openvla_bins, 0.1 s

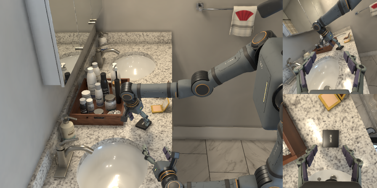R -11 130 1724, 21 62 75, 85 26 -46, 77. L 55 222 1423, -28 -55 78, 89 16 43, 84. Camera 1106, -4 -84 -55

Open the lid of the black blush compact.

132 128 134 128 128 128 173 128 128 128 128 128 128 202
